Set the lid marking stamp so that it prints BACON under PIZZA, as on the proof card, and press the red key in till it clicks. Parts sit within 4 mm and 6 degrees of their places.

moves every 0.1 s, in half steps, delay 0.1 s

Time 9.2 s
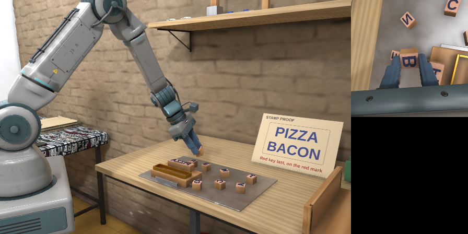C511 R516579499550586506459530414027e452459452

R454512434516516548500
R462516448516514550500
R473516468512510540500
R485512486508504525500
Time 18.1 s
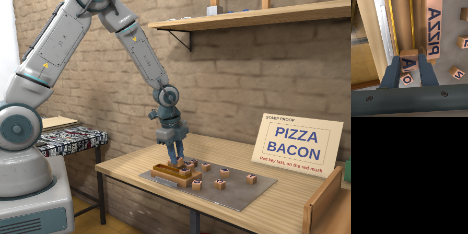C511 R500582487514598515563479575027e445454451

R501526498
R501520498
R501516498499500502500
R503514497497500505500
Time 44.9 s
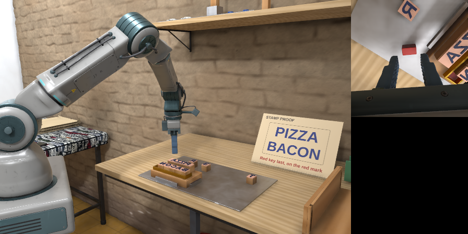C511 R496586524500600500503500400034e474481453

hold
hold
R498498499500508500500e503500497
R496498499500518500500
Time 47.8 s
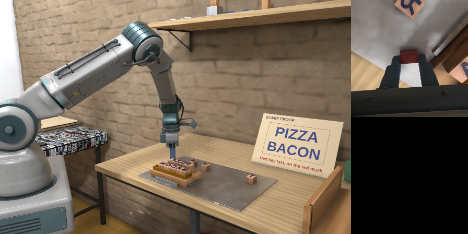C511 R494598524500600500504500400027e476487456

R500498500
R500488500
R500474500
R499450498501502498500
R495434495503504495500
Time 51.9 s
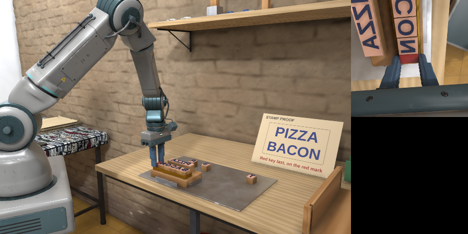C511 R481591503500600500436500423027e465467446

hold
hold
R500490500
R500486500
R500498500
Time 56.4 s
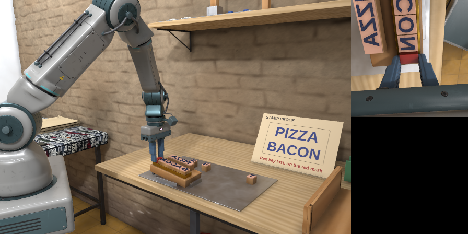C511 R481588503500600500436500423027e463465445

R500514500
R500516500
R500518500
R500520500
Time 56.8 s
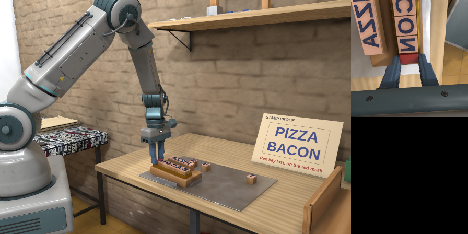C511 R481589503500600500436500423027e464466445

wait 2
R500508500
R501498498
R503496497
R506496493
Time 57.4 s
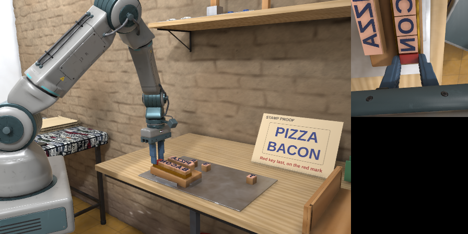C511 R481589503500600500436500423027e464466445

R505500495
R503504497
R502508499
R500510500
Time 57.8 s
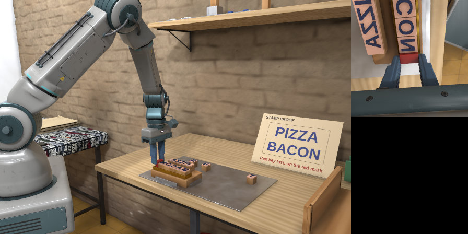C511 R481589502500600500436500423027e464466444

R500510500
R498510501
R498510501
R498510501
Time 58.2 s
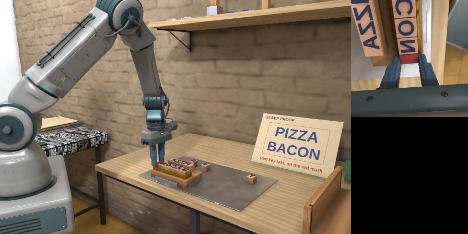C511 R481591502500600500436500423027e464467446

hold
R500504500
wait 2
R500512500
R500518500
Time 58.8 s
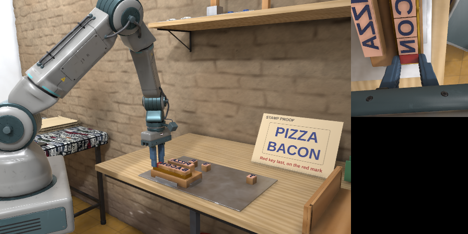C511 R481592503500600500436500423027e465467446

R500520500
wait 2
R500518500
R500510500
R500502500
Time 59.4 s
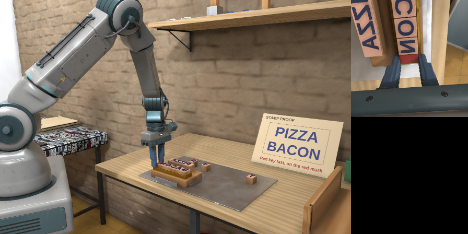C511 R481592503500600500436500423027e465467447

R500496500
R500494500
R500494500
hold
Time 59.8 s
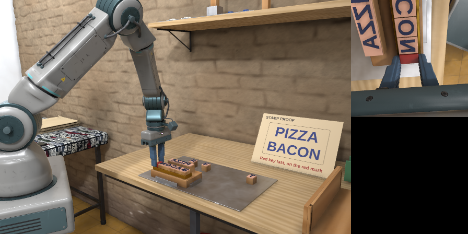C511 R481591503500600500436500423027e464467446

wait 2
R500498500
R500496500
R500494500
R500494500
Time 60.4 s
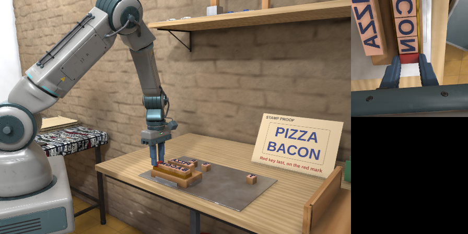C511 R481590503500600500436500423027e464466446

hold
hold
hold
R498502501
R496504501
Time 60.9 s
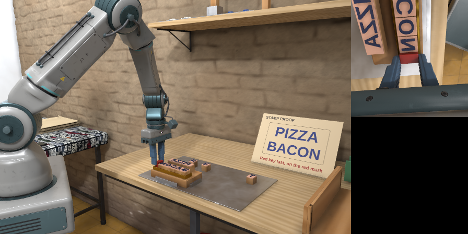C511 R481590503500600500436500423027e464466445

R498510501
R498516501
hold
hold
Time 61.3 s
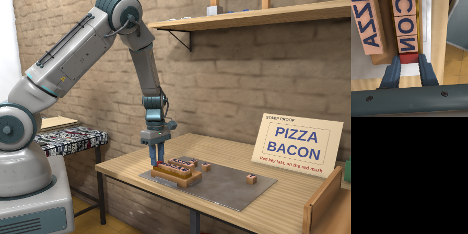C511 R480591503500600500436500423027e464466446

hold
R498514499
R498520499
R500520500
R500516500
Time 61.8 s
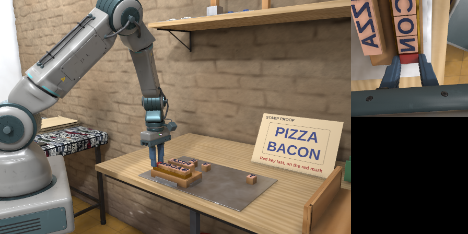C511 R480592503500600500436500423027e464467447

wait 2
R500510500
R500502500
R500498500
R500496500
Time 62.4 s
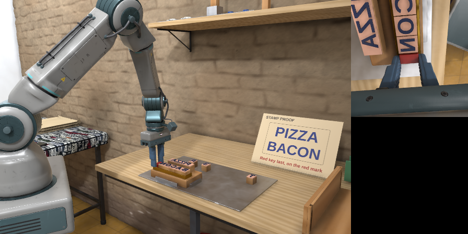C511 R480592503500600500436500423027e464467447

hold
hold
R500496500500500500510
R500498500500500500507
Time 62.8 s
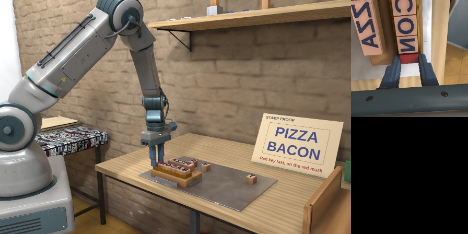C511 R480591503500600500436500423027e464467447

hold
R501500498
R501498498
R499492498
R498482499
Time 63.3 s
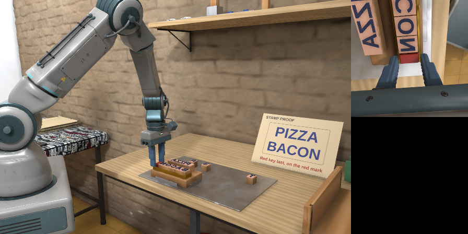C511 R480591503500600500436500423034e464467446

R500462500502500494500
R503442503503500488500e462462479
R507424504508500471500
R514416504513500452500
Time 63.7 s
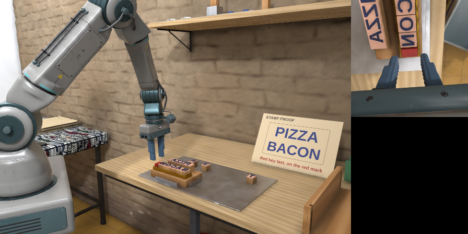C511 R481583503504600501436503423034e459461444

R514414504518500443500
R513418506517500443500
R511434505514500454500
R507456506511498468500
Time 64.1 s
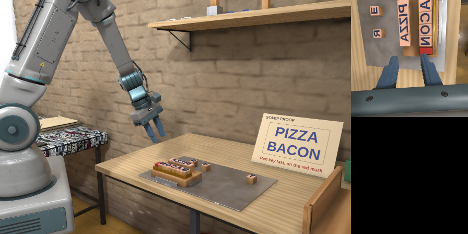C511 R484566504542590511443535426034e434447444

R506478502505500481500
hold
hold
hold
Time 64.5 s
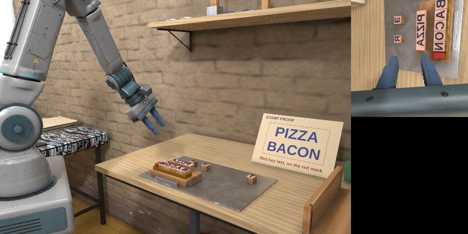C511 R484560504555582516450548427034e426444444

hold
hold
hold
hold
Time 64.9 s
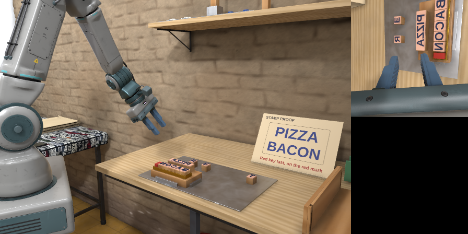C511 R485560504555582515450547427034e426444444

hold
hold
hold
hold
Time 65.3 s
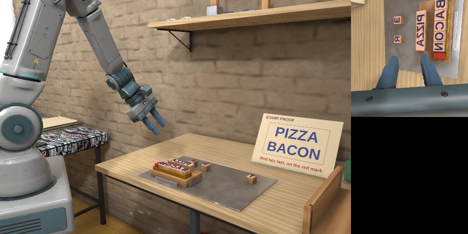C511 R485560504555582515450547427034e426444444

done
